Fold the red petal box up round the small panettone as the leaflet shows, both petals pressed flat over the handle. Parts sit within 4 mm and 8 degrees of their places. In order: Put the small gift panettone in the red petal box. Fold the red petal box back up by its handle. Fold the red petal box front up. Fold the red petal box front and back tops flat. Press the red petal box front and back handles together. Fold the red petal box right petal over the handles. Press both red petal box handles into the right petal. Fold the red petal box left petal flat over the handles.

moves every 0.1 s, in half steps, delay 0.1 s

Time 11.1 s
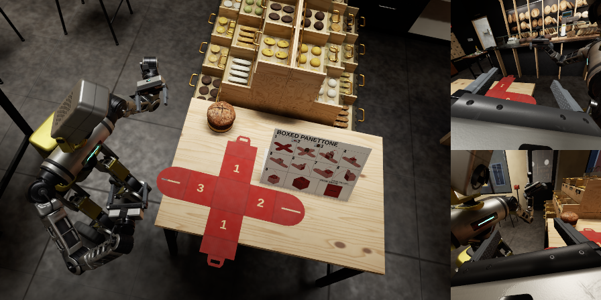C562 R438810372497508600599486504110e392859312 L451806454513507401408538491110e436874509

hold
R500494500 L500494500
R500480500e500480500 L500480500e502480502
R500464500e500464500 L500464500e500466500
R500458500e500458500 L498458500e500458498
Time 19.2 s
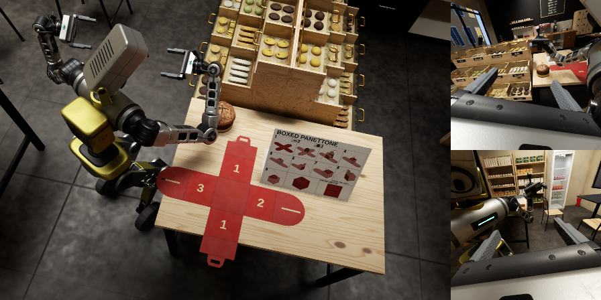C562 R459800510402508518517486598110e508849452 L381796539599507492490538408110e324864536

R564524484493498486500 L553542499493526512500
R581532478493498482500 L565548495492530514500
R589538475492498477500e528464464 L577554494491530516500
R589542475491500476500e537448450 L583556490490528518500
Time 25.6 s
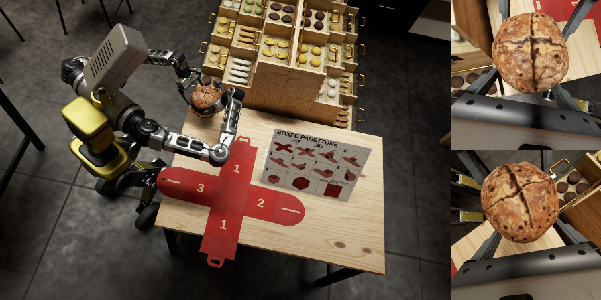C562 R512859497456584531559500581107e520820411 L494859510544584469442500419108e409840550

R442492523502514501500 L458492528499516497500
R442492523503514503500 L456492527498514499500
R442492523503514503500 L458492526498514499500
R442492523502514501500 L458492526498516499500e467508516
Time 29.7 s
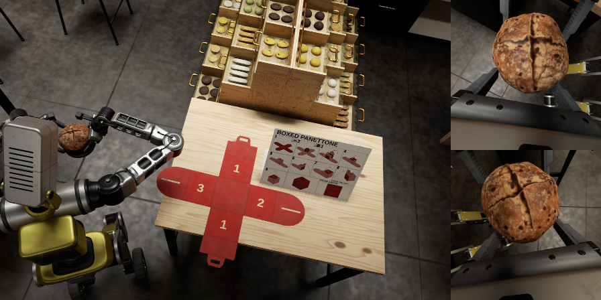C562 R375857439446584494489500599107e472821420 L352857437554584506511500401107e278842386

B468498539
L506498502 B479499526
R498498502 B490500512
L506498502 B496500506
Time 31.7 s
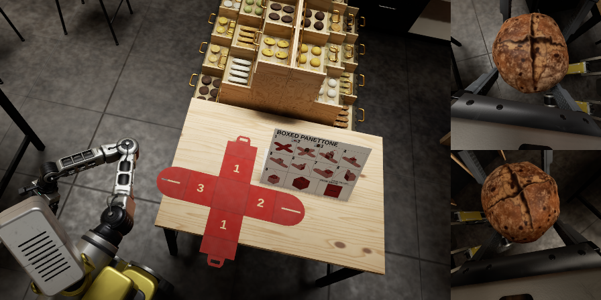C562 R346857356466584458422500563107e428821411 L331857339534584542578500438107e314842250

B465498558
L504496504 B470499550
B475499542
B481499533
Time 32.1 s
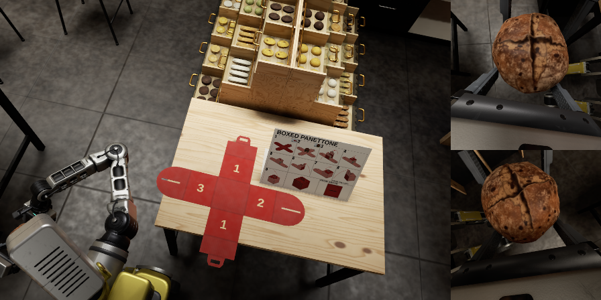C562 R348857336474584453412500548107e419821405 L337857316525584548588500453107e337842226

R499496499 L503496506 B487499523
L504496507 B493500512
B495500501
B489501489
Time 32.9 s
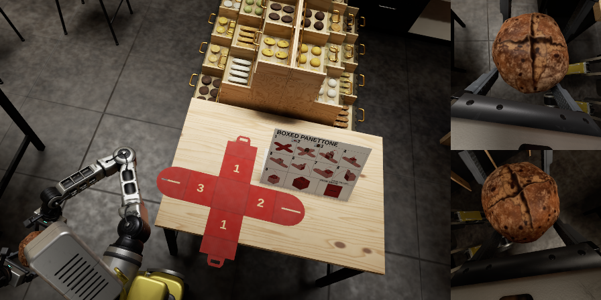C562 R366857333474584453413500549107e443821401 L355857313526584547588500452107e356842224

B440503444
R500496494 B438504442
B439504443
B443503446
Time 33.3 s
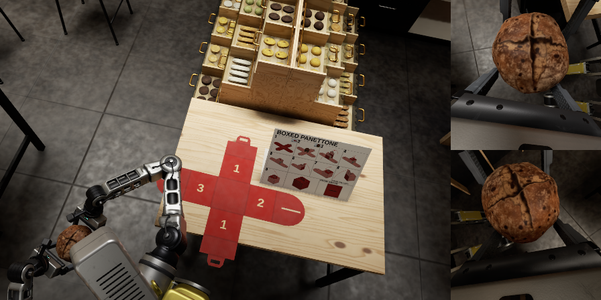C562 R398857336467584457421500561107e479821393 L384857319533584543580500439107e369842230

B450502452
B460502461
B471501472
R493498496 B484500484
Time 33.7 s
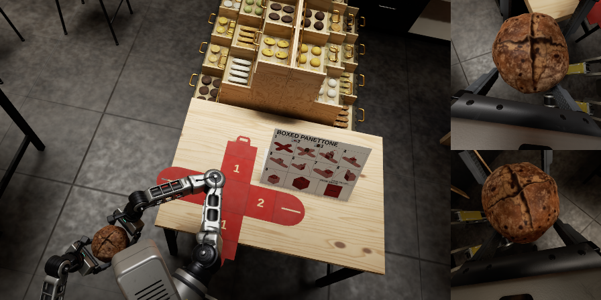C562 R432857335461584463432500573107e523821377 L415857319539584537569500428107e387841235

R493498496 L501496503501500498500
hold
hold
hold
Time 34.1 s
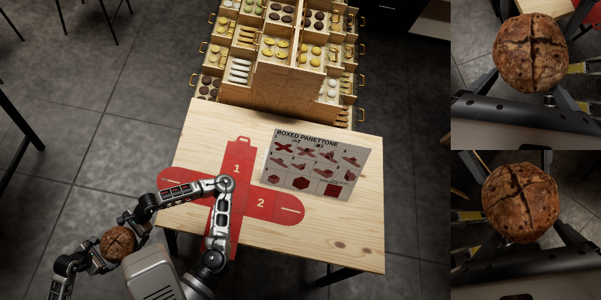C562 R434857335460584464433500574107e524821376 L418857319540584536568500426107e388841235

hold
L504496502
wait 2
R500500500500500500500 L500500500500500500500 B501500498
B502500492
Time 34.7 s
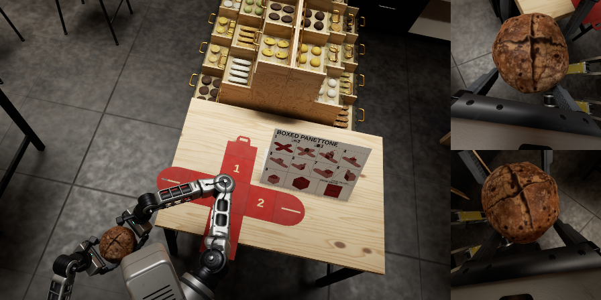C562 R434857334460584464433500574107e524821377 L418857319540584536568500426107e388841235

B504500482
R500500500500500500500 L500500500500500500500 B500500501
hold
hold
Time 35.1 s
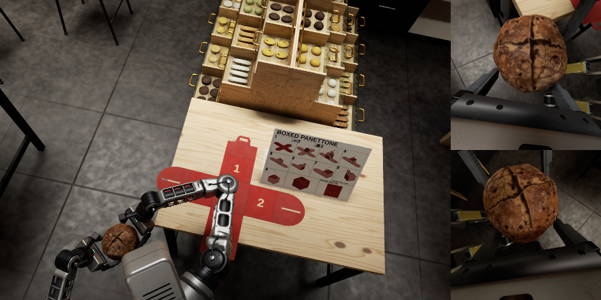C562 R435858336460585464434501575107e525821377 L418858321540585535567499425107e387841236

L502496501
hold
hold
hold
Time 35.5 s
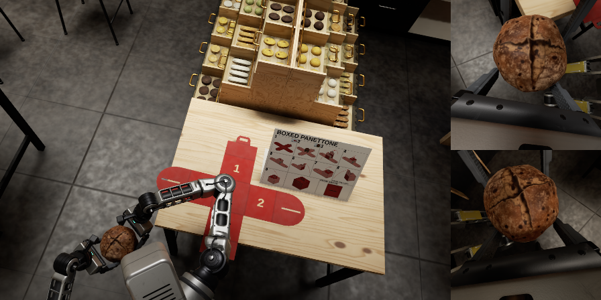C562 R435858336461585464434501575107e525821377 L417858320540585535567499426107e387841236

hold
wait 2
R500500500500500500500 L500500500500500500500
hold
hold
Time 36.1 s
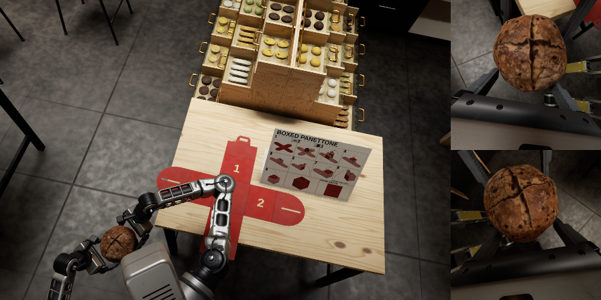C562 R435858336461585464434501575106e525821377 L417858320539585535567500426107e387841236

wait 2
R497494496500500504500 L504494502501502498500
R494492495499500506500 L506490505504502497500
hold
L507494504
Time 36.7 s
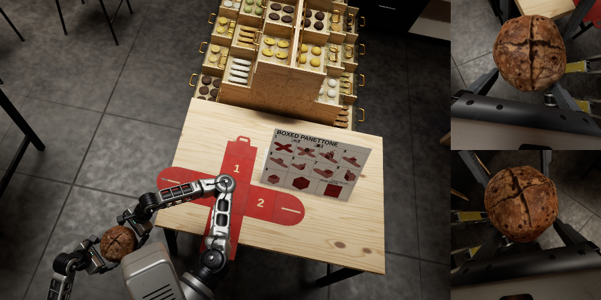C562 R435857336459584464434500576107e525821376 L417857320540585536566500425107e387841236

hold
hold
hold
B501500494
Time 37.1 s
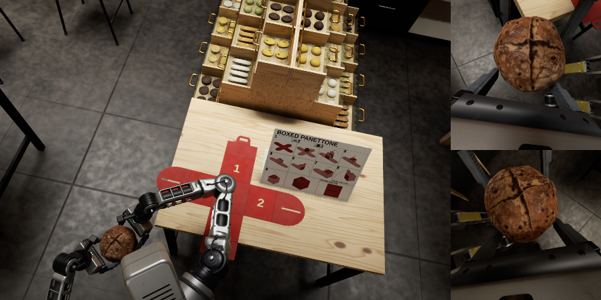C562 R435857335459584464434500575107e525821376 L417857320540584536566500425107e387841236

B504500485
B507500474
R497498496 L506500505502502496500 B510500464
B512499454
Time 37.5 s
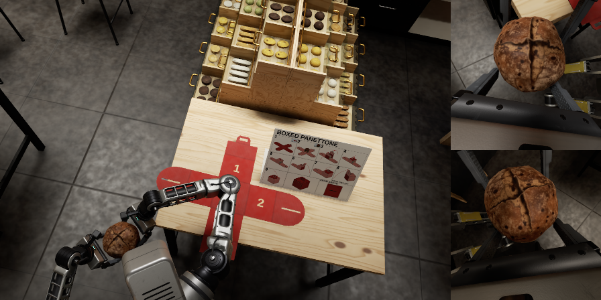C562 R438857340457584467439500579107e529821376 L420857326542584533562500421107e385841242

R499498497 B514499445
B516499438
L508498502 B518499432
B519499428
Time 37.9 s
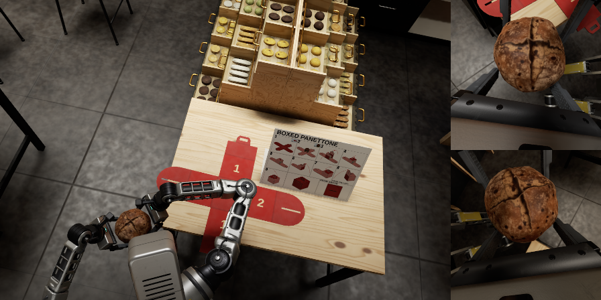C562 R450857353452584475454500589107e545821373 L429857342548584525547500412107e381841263

B520499424
B520499422
B520498422
B520498424
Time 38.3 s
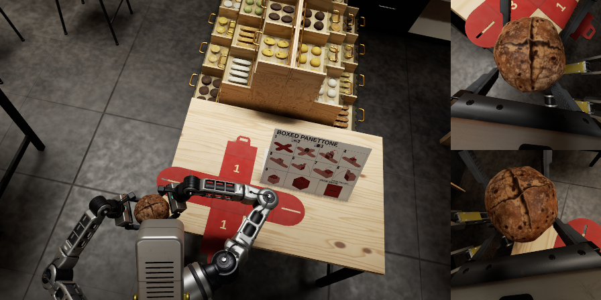C562 R468857366448584487476500597107e565821363 L446857361552584513525500403107e380841295

B520499427
B518499431
B516499437
B514499444
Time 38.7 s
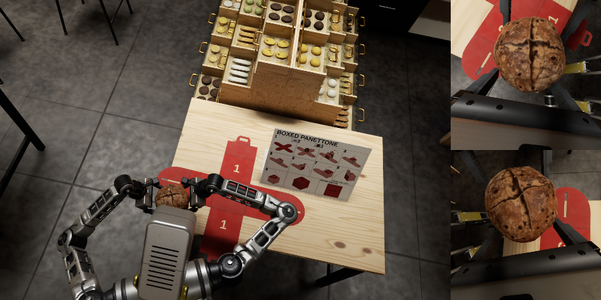C562 R488857375446584498497500600107e582821350 L465857374554584502503500400107e387841326

B513499452
B511500461
L504498499 B508500471
R493498498 B504500482
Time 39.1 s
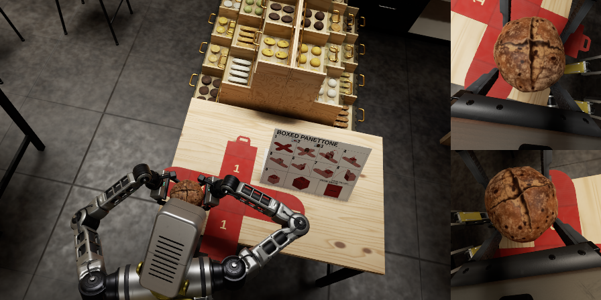C562 R502857378446584506512500599107e593821338 L480857381554584494488500401107e396841347

R493498498 B501500492
R493498498 L503498497
hold
hold
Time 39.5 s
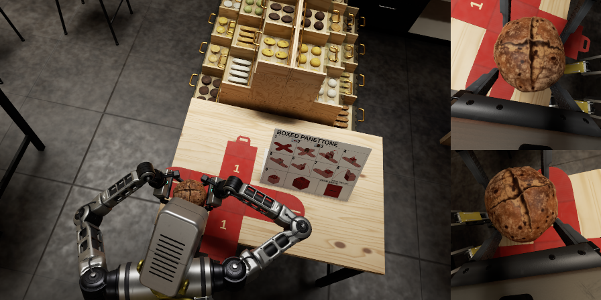C562 R503857378446584507514500599107e594821337 L481857381554584493487500401107e397841348

hold
R515500505 L525500503
R534504510 L544504508
R552508516 L563506512
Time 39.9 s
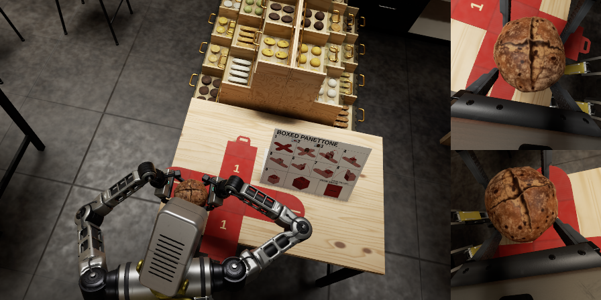C562 R506857379446584507513500599107e594821336 L483857382554584493487500401107e398841349

R561510517 L571508515
R566510519 L576508517
R566510519 L576510517
R566510519 L576508517
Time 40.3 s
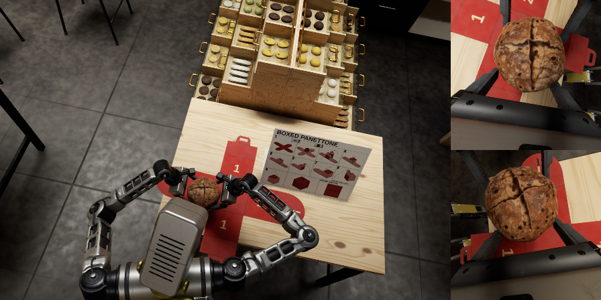C562 R522860383446584507513500599107e600819326 L499860386554584492487500401107e413839354

R566510519 L575508515
R566510519 L575508515
R564510520 L573508516
R564510520 L574508518
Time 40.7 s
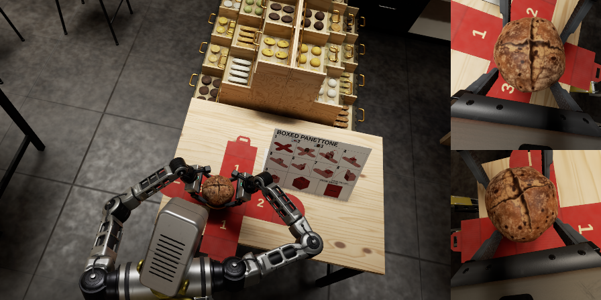C562 R535862387446584507513500599107e602818322 L513862390554584492487500401107e424837355

R564512520 L573510516
R551520514 L560518510
R534528510 L543526506
R513528506 L525528503
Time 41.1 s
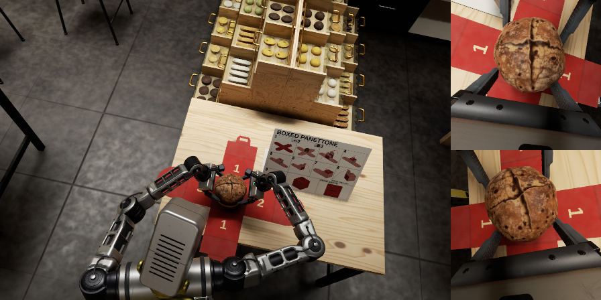C562 R548866390446584507513500599107e603818319 L525866393554584492487500401107e438833355

R501526502 L511524500
R496518500 L506518498
R496512500 L506512498
R496506500 L506506498
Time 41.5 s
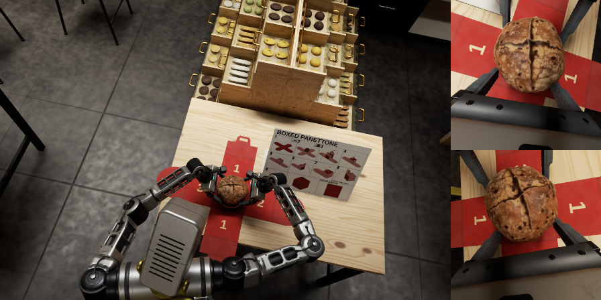C562 R549871391446584507513500599107e603819319 L527871394554584493486500401107e441834353

R494504500
hold
hold
R506502500501500502503 L493502499500500500503
R519498499 L483498500
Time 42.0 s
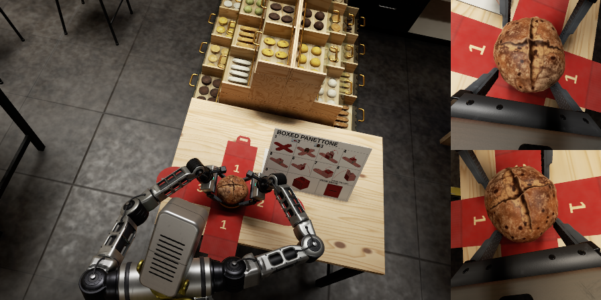C562 R549871391446584507513500599107e603819319 L527871394554584493487500401109e441834353

R531474496 L470476506
R533446496 L465450505e471490509
R526422500500504500500 L470422499e474480510
R514414507500510500500 L474412489503504497500
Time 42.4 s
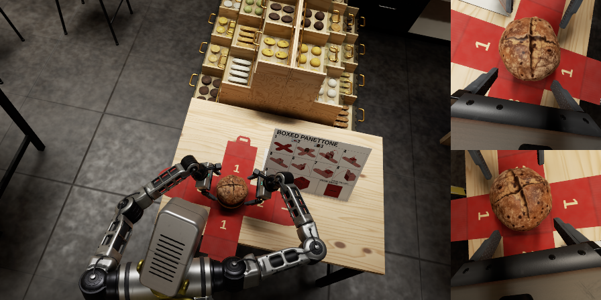C562 R555863390446583508514500599110e604817317 L521864395554584493487500401110e436834355

R503430523500520500500 L464438465506514489500
R493456535501530502500 L452474439510522481500
R487478542503536501500 L448502428510526477500
R485488543503538501497 L452516422512526476500
